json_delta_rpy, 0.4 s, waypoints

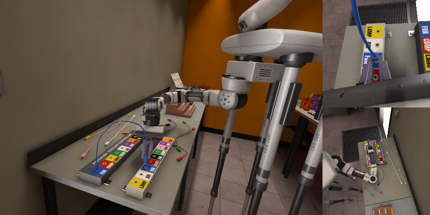R 655 125 75, 17 62 -77, 96 -27 0, 12. Base. Camera 741 717 449, -20 -94 -27, -98 19 8

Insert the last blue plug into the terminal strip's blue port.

{"arm": {"position": {"x": -3.7, "y": 0.0, "z": -7.2}, "rotation": {"roll": 0.3, "pitch": -0.4, "yaw": 0.0}, "grip": 0.02}, "base": {"forward": -0.1, "left": 0.0, "turn_left": 0.0}}
